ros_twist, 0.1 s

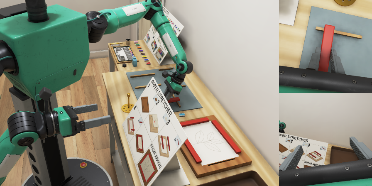R 533 -134 437, 41 91 -7, 88 -37 31, 110. L 320 497 48, -25 -40 -88, -84 55 -1, 23. Base. Camera 1054 -566 968, -54 63 -56, 75 66 2

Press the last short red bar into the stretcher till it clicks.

right_twist: {linear: {x: -0.004, y: -0.001, z: 0.002}, angular: {x: 0.00, y: 0.00, z: 0.00}}
right_gripper: {position: 0.110}
left_twist: {linear: {x: 0.107, y: -0.006, z: 0.195}, angular: {x: 0.01, y: -0.01, z: 0.72}}
left_gripper: {position: 0.000}
cmd_vel: {linear: {x: 0.000, y: 0.000}, angular: {z: 0.00}}
